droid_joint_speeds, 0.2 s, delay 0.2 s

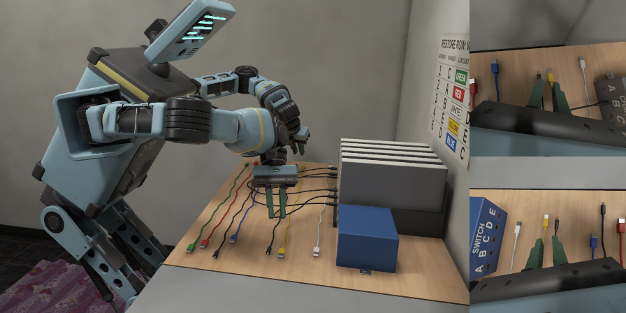R joints 133 31 -110 101 -105 101 -40, 551 -245 78, 18 -54 -82, -95 -32 0, 19. L joints 137 51 -116 108 -113 94 -52, 539 388 76, 19 54 -82, 95 -33 0, 19. Torso joints 332. Base. Camera 684 -1249 509, -23 94 -27, 97 24 1

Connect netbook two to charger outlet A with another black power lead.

[-0.10, 0.04, 0.00, -0.14, 0.06, 0.00, 0.17, 0.83, -0.11, -0.04, 0.02, -0.14, 0.10, 0.04, 0.25, 0.83, 0.000, 0.000, 0.000, 0.00]
